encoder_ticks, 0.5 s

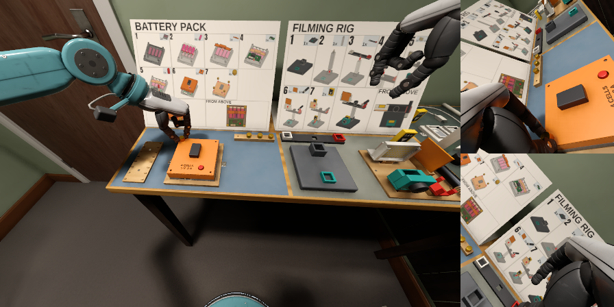R joints 136 75 -69 121 92 -100 46, 478 -332 217, 0 0 -100, 100 0 0, 16, tips 15 25 125, 15 69 126, 6 43 74. L joints 124 37 -99 94 114 -53 -23, 590 74 51, 1 -1 -100, -27 96 -1, 2, tips 21 -34 124, 16 -58 126, 7 -44 66. Torso joints 96. Base. Head -9 49. Camera 250 -12 340, 65 -10 -75, -16 -99 0
3594,2896,1268,3428,3100,905,2574,16,15,25,125,15,69,126,6,43,74,3463,2463,919,3121,3348,1447,1792,2,21,-34,124,16,-58,126,7,-44,66,96,0,0,2048,1947,2602

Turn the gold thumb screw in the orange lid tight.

3594,2898,1269,3429,3101,905,2574,17,15,24,125,15,69,126,6,44,74,3429,2441,962,3064,3404,1377,1650,0,16,-63,112,22,-24,109,7,-44,63,96,0,0,2048,1946,2601
